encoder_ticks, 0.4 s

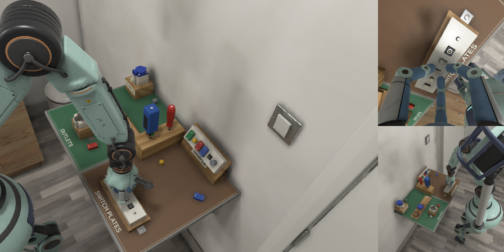R joints 15 24 130 5 19 155, 337 -96 866, 0 0 -100, -99 -10 0, 24, tips 0 -21 145, 17 10 145, -17 10 145. Torso joints 284. Base. Camera 164 -578 1776, 42 53 -74, 86 -49 14
2217,2321,3529,2105,2264,3807,24,0,-21,145,17,10,145,-17,10,145,284,0,0,2048

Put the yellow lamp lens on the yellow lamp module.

2152,2352,3421,2070,2338,3792,30,0,-23,147,20,12,147,-20,12,147,285,0,0,2048
